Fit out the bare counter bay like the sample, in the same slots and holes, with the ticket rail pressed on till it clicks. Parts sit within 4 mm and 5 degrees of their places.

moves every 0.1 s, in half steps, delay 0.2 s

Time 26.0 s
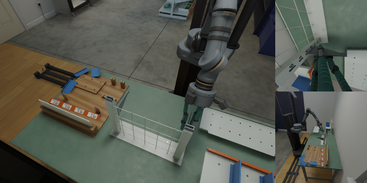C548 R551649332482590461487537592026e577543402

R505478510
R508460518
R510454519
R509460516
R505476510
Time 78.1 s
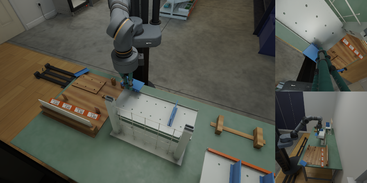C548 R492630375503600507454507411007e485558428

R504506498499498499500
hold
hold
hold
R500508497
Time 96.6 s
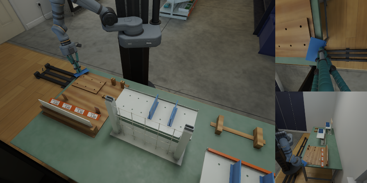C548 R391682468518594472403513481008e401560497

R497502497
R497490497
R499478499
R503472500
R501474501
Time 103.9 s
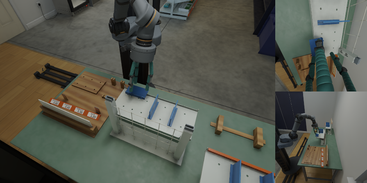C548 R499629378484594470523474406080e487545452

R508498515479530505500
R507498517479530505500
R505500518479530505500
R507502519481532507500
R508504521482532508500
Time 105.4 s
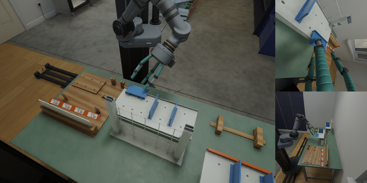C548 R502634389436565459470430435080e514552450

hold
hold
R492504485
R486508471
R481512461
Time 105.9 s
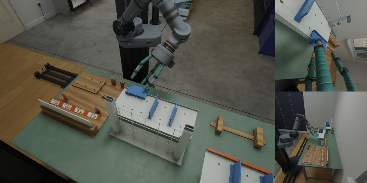C548 R502635389436565458470429436080e514552450

R481512461
R482510466
R487506472
R493496483
R498484493
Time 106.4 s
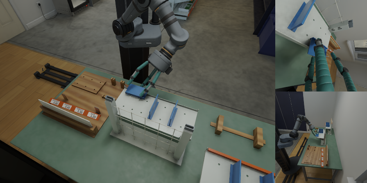C548 R497637379436565459470429436080e512556444

R499478499
R499478499
R500482497
R501486499
R500492500
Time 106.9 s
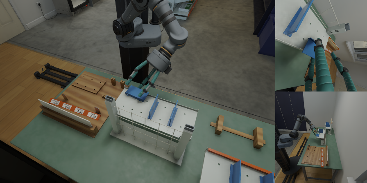C548 R496633378436565458470429436080e511554445

hold
hold
R500500500500500500460
R500500500500500500460
R500500500500500500460
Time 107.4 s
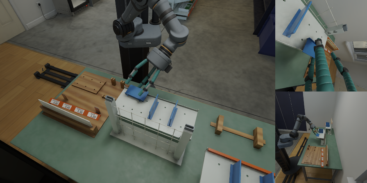C548 R496632378436565458471429436080e510553445

R500500500500500500460
R500500500500500500460
R500500500500500500460
R500500500500500500460
R500500500500500500460
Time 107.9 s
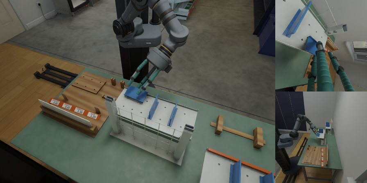C548 R496632378436565458471429436046e510553445

R500500500500500500467
hold
hold
hold
hold
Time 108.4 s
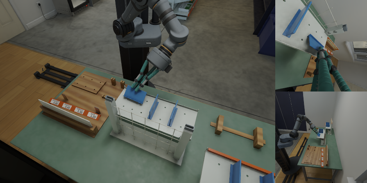C548 R496631377436564458471429436011e510553445

hold
hold
hold
R501484501504498501500
R501468501507494501500
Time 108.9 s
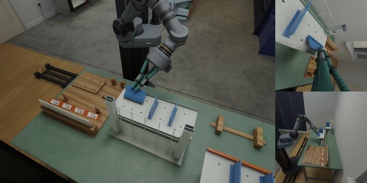C548 R496631377436564458470429437009e510553445

R500470500510490501500
R500480497514484502500
R501488493520478505500
R500490492523474504500
R499490489523472504500
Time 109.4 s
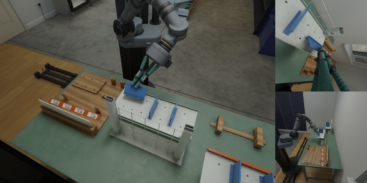C548 R496626377439567458476434429009e508550447

R499492489523472504500
R499494486521470503500
R499496486521470503500
R498496487521470503500
R499496486520468505500
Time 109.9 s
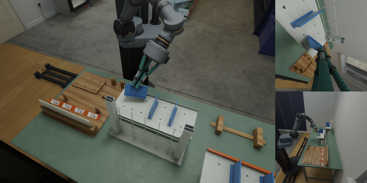C548 R496623374448574458503452412009e502547448

R499496486520468505500
R499496486519468503500
R499498486517468505500
R498498487517468505500
R499498486516468503500
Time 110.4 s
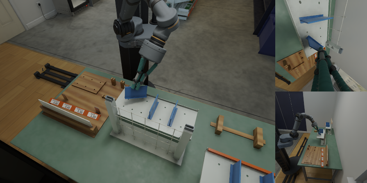C548 R496622370457580458531470410009e498546448

R499498486516466503500
R496498486516466503500
R498500485516466503500
R501500484514466502500
R499502486513464504500
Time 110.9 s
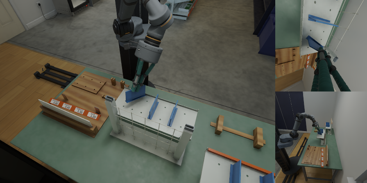C548 R495622366467585459559485421009e495546447

R499504486513464504500
R499506489511464502500
R501508490510466504500
R500508492509468502500
R501508496507476501500
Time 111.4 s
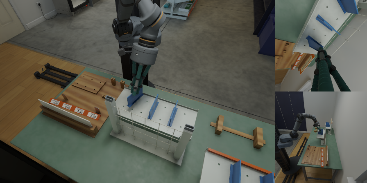C548 R495623363476589461581495441009e492547445

R500506497504484501500
R500504500501492501500
hold
hold
hold
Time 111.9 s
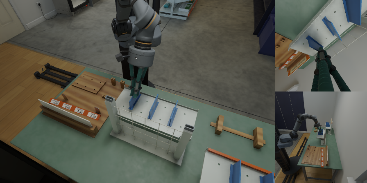C548 R495625362482591462591500458009e489547444

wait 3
R498500496504498498500
R498502490508498497500
R500508492508500497500
R500514494504500498500
R500516500
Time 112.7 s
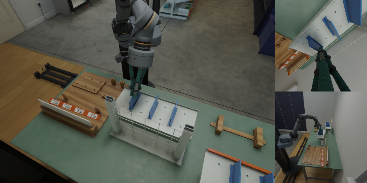C548 R495625361484592465591500458009e490549441

R500514500
R500508500
R500504500
hold
hold
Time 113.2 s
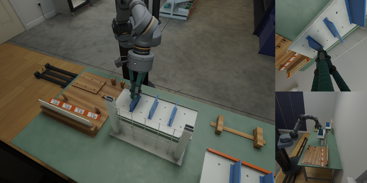C548 R495628360484593466591500459009e490550440

R499502499503500500517
hold
R500502500
hold
hold
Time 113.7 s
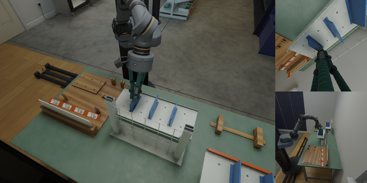C548 R495628360484593467591501458021e490550440

hold
R502488504
R505468510
R508456515
R508456515
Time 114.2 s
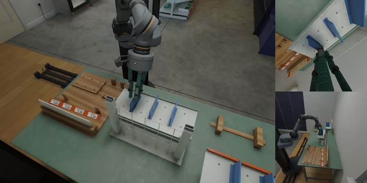C548 R495627361484593467591501459026e490550440

R506470511
R502488504
R500498500
R500500500
hold
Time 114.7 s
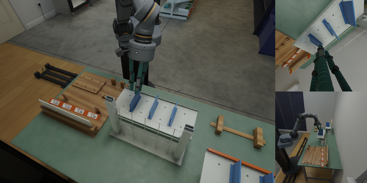C548 R497619364484593467591501458026e490547443

R500494500
R500482500e494486500
R500466500e494468500
R499454501e497458500
R500452500e500458500
R501458499e500458500
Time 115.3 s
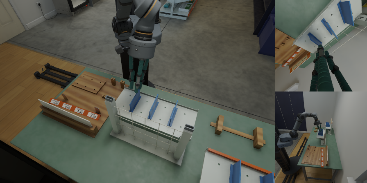C548 R497614364484593467591501458026e490544443

R500470500e499460499
hold
hold
hold
R501498499
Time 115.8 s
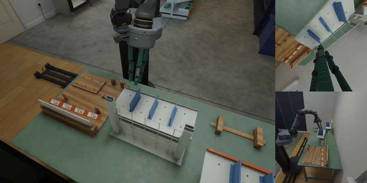C548 R497605364484593467591501458026e490534443

hold
B500501499
B500501492
B500500478
B500499463
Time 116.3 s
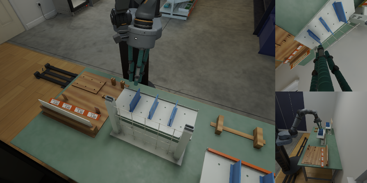C548 R496605364484593467591501458026e489534443

B500500449
B500500439
B500500433
B500500431
B500500431
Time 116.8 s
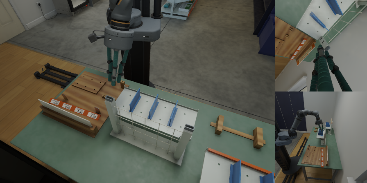C548 R471605365479593470584501445026e476534444

B500500436
B500500444
B500500456
B500500470
B500500486
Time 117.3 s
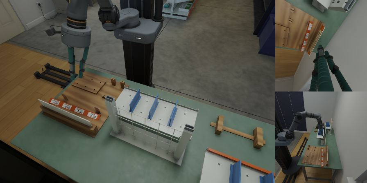C548 R431605375473593475568500426026e455534451

hold
hold
R499504501497508497540 B500500500
R496508502494516495540
R493514502493524493540
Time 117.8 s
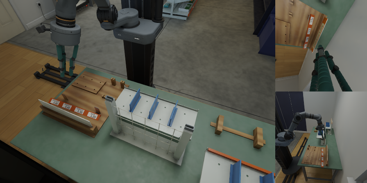C548 R422605378471593477563500422026e451534453

R493518502491530492539
R493518502490534491500
R493516502487536491500
R493518505487536491500
R493516505488534492500
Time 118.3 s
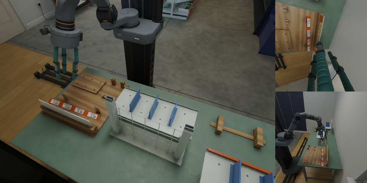C548 R420609379472593477543490410059e449534453

R493516505490534491500
R493518505488534489500
R495518506487534491500
R493518507487534491500
R496516507487534491500
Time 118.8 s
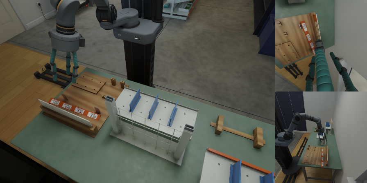C548 R419614380473593475510477403072e448534455

R496516507488534489500
R495516509488534489500
R493518510488534489500
R496516510488534489500
R498516509488534489500
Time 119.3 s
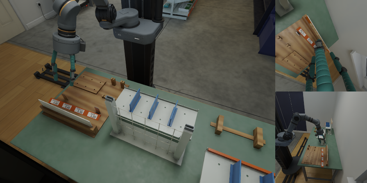C548 R417619382473592472473465410072e446534458

R498516509488532489500
R496516510488534489500
R496514513488534489500
R496516513488534489500
R498516511488534489500
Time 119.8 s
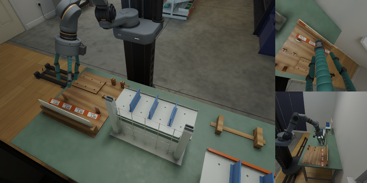C548 R416623385473592471442460429072e446533460

R498516511489534488500
R498516511489534488500
R496516513489534488500
R498514511489532488500
R498514511489532488500
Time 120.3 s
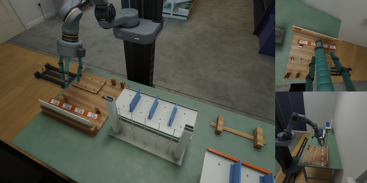C548 R415627388473591469421461453072e445533461

R499516513489534488500
R498516511489534488500
R496516513491534486500
R496516513491534486500
R496516510491534486500
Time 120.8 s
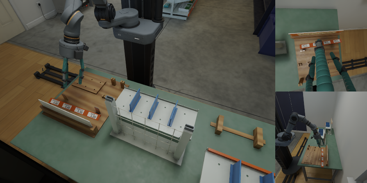C548 R415632391474591468406469488072e444532462

R498516511491534486500
R498516511491534486500
R498516511492534488500e490508505
R495516512494534486500e490506502
R495516512494534486500e493504499
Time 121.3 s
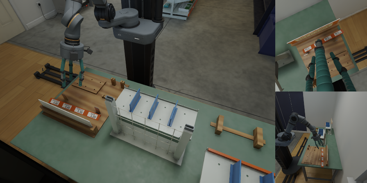C548 R414636395476592468404482522072e442533463

R498518509494534486500
R496518507492534488500
R493518510494534486500
R493518507494534486500
R495518506495536488500
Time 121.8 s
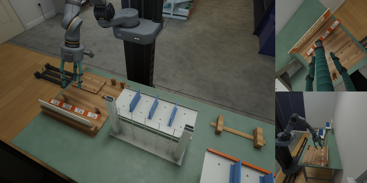C548 R413641397478593470415497552072e440535462

R495518506495534488500
R495518503495534488500
R492518503496536486500
R492518500496534486500
R493518499497534489500
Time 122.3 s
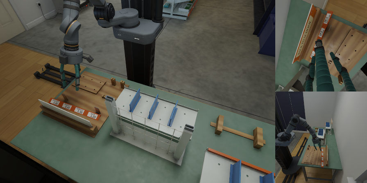C548 R411646399480594472435508575072e438536460

R491518498497534489500
R491518498498534487500
R490516496498536487500
R490516496499536489500
R493516493499536489500
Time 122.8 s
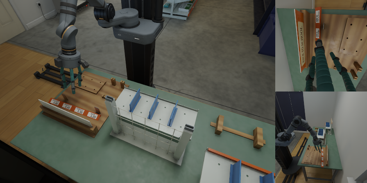C548 R409651398483596476468518593072e435540455

R493516493499536489500
R490514493498536490500
R490514493498536490500
R490514491501534490500
R491514489501534490500
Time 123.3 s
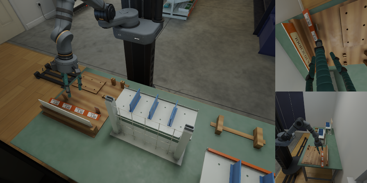C548 R406655397486597481504520598072e432544450

R491514489501536490500
R491512492501534493500
R494506495501522496500
hold
hold
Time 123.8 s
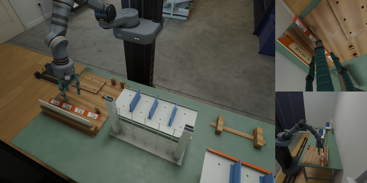C548 R404659394490598485534518592072e430549445

hold
hold
R494506495500514497500
R492512491501530493500
R492514488502536491500
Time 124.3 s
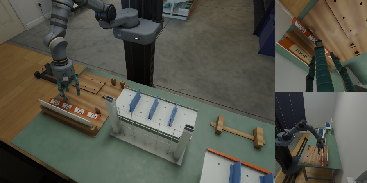C548 R403659394490598486537517591072e430549445

R491512486504538493500
R491512489504538493500
R491512489503536494500
R489512488503536494500
R491512486503536494500
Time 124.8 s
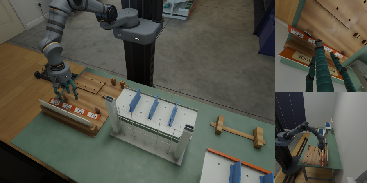C548 R401662391494599492568511572072e427556439

R492512488504536496500
R492512488504538496500
R492512488504538496500
R491514489503536497500
R494514489503534497500
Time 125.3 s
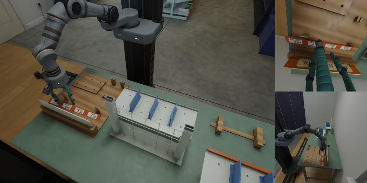C548 R398666387497600497590504544072e425564433

R494514492503532497500
R497512495501526499500
R497508497501518499500
hold
R500502500500502500500
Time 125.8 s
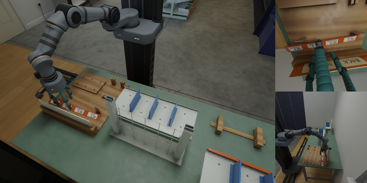C548 R397669385500600500599500516072e424570430

hold
R501500499
hold
hold
hold
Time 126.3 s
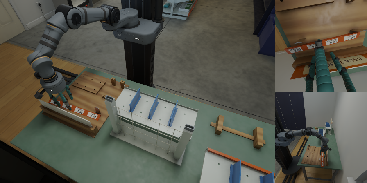C548 R397669385500600500599500514072e424571430

R500518503
R499536504501500501500
R499548504
R499548501
R500540503499500501500
R499530501
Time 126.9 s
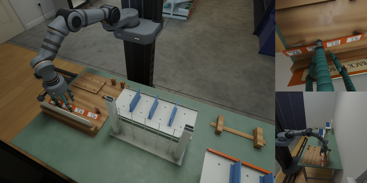C548 R397677386500600501599500514072e423576429

R500516500
R500506500
hold
hold
hold
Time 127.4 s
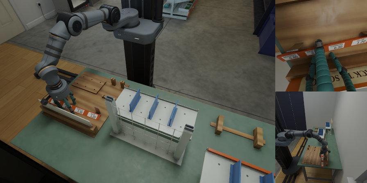C548 R397682386499600500599501514072e423578428

R500504500501500501460
R500504500501500501460
R500504500501500501460
R497504503503500500460
R495504506503500500460
R495506506501500501460
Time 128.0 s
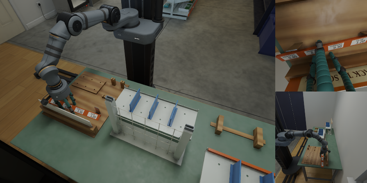C548 R397682385499600499599501514062e423578428

R496506504501502501490
R497506503501502501490
R497504503503500500490
R497492503
R497476503
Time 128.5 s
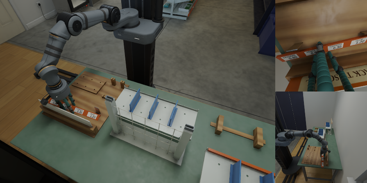C548 R397682385499600499599501514052e423578428

R500460500
R501454501
R501462501500500500500
R500474500
R500488500
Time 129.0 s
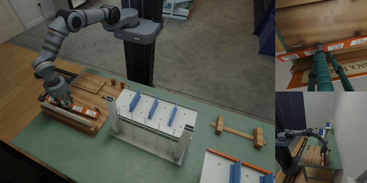C548 R397674386499600500599501514051e424572430

R500496500
hold
hold
R501480499
R505456494
R511432488
